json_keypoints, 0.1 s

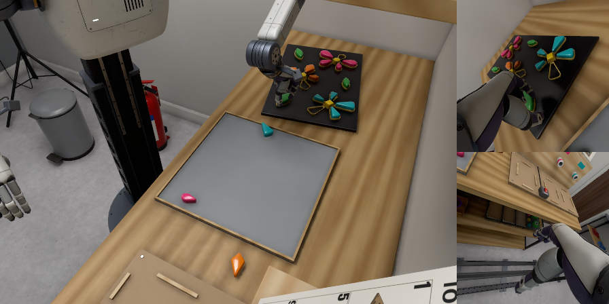R 190 -370 85, 0 0 -100, 100 0 0, 96, tips 15 -12 123, 21 106 124, 4 106 125, -13 107 122, -28 104 102. L 297 395 66, 0 0 -100, 13 -99 0, 22, tips 15 -21 124, 15 -72 126, 7 -43 74, -9 -40 66, -21 -39 59. Base. Camera 876 -247 724, -56 40 -73, 60 80 -2
{"right": {"points": [190.0, -369.8, 205.1, 132.0, -369.8, 85.2, 248.0, -369.8, 85.1], "thumb": [14.9, -12.0, 123.1], "index": [21.1, 105.7, 124.2], "middle": [3.9, 106.3, 125.3], "ring": [-12.5, 106.7, 121.6], "little": [-28.1, 104.4, 102.2]}, "left": {"points": [297.9, 394.2, 185.8, 300.1, 374.0, 65.7, 294.8, 415.1, 65.9], "thumb": [15.0, -21.2, 124.4], "index": [15.1, -72.1, 125.9], "middle": [6.7, -43.3, 73.8], "ring": [-9.5, -40.0, 65.6], "little": [-21.0, -38.5, 59.3]}, "base": [0.0, 0.0, 0.000]}

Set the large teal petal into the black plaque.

{"right": {"points": [190.0, -369.8, 205.1, 132.0, -369.8, 85.1, 248.0, -369.8, 85.2]}, "left": {"points": [317.1, 341.1, 181.8, 316.5, 319.9, 61.8, 318.4, 362.0, 61.8], "thumb": [15.1, -21.0, 124.4], "index": [15.1, -72.1, 125.8], "middle": [6.7, -43.2, 73.8], "ring": [-9.5, -39.9, 65.6], "little": [-21.4, -38.8, 58.4]}, "base": [-0.1, 0.2, 0.000]}
